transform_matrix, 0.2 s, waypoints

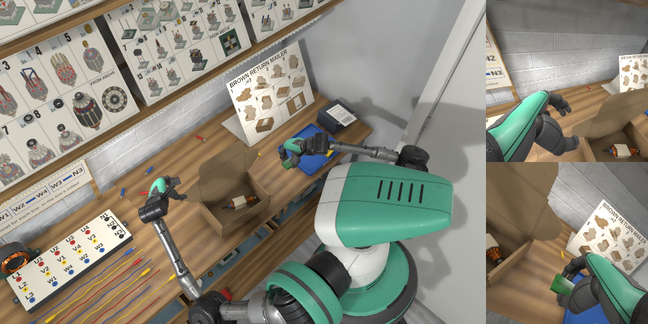R 478 -249 133, 2 2 -100, 100 -7 2, 29, tips 15 24 125, 24 68 125, 6 68 125, -10 42 56, -22 41 51. L 600 175 236, -5 -64 -77, -100 9 0, 46, tips 15 -16 124, 24 -77 126, 7 -77 125, -10 -40 67, -21 -40 59. Base. Camera -110 576 1410, 44 -43 -79, -69 -73 1
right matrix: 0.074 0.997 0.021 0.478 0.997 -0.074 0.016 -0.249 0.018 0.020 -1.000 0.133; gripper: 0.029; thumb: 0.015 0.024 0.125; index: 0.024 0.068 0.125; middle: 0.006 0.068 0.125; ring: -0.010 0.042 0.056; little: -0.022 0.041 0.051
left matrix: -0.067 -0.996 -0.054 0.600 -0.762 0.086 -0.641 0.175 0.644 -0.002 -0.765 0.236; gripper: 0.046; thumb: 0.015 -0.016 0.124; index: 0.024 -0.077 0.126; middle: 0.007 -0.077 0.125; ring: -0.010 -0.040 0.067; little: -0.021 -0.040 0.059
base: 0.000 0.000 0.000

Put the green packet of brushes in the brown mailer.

right matrix: 0.080 0.997 0.021 0.483 0.997 -0.080 0.015 -0.193 0.017 0.020 -1.000 0.142; gripper: 0.014; thumb: 0.016 0.036 0.122; index: 0.023 0.062 0.124; middle: 0.006 0.062 0.123; little: -0.021 0.041 0.051
left matrix: -0.067 -0.996 -0.054 0.600 -0.762 0.086 -0.642 0.175 0.644 -0.002 -0.765 0.236; gripper: 0.047; thumb: 0.015 -0.015 0.124; index: 0.024 -0.078 0.126; middle: 0.007 -0.078 0.125; ring: -0.010 -0.041 0.067
